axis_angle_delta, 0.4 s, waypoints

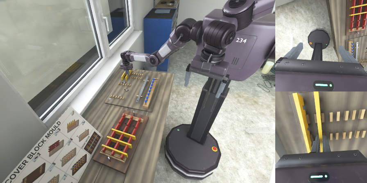R 3 -764 43, -1 0 -100, -34 94 1, 8. L 376 -24 479, 0 0 -100, 0 -100 0, 110. Base. Camera 854 46 854, -58 -47 -66, -60 80 -5

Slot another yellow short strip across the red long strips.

right position: 1.6 1.2 3.0; rotation: -0.60 -0.56 -0.57 0.8; gripper: 0.0
left position: 0.0 0.0 0.0; rotation: -0.74 -0.68 0.02 0.1
base: 0.0 0.0 0.0
